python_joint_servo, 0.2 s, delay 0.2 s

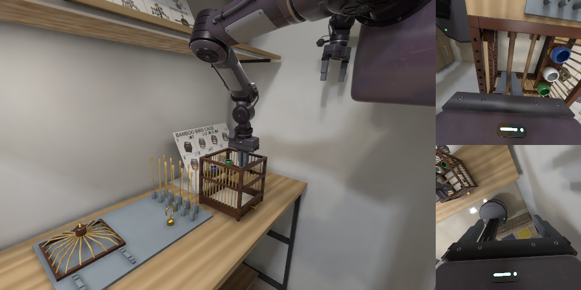R joints -17 139 23 111 -68 41 138, 439 -314 528, 0 0 -100, 0 -100 0, 110. L joints 81 15 -112 73 -58 -1 -99, 522 44 183, 4 -10 -99, 93 38 0, 9. Torso joints 945. Base. Camera -111 544 487, 83 -50 -27, -51 -86 4
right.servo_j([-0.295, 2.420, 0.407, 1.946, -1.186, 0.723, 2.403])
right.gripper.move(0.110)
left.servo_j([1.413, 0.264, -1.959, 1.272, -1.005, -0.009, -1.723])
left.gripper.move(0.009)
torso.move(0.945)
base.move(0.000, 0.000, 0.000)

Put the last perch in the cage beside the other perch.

left.servo_j([1.358, 0.236, -1.985, 1.202, -0.953, -0.017, -1.755])
left.gripper.move(0.006)
